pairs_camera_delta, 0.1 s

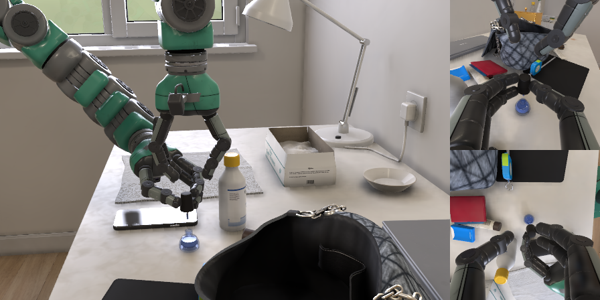R -52 29 715, 2 95 31, -100 -1 9, 32, tips 0 -25 145, 12 24 146, -12 25 147. L -68 77 764, 49 52 -70, -86 16 -48, 13, tips 0 14 146, 12 -16 146, -12 -17 147. Camera 390, -2 -95 -30

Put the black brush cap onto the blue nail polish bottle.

R: position x=+0 y=+0 z=+0 grip=-1 thumb thumb_x=+0 thumb_y=+0 thumb_z=+1 index index_x=+0 index_y=+0 index_z=+0 middle middle_x=+0 middle_y=+0 middle_z=+0 | L: position x=+2 y=+7 z=-3 rotation rx=-0.1 ry=+0.0 rz=-0.2 grip=-13 thumb thumb_x=+0 thumb_y=-10 thumb_z=-4 index index_x=+0 index_y=+6 index_z=-1 middle middle_x=+0 middle_y=+9 middle_z=-4
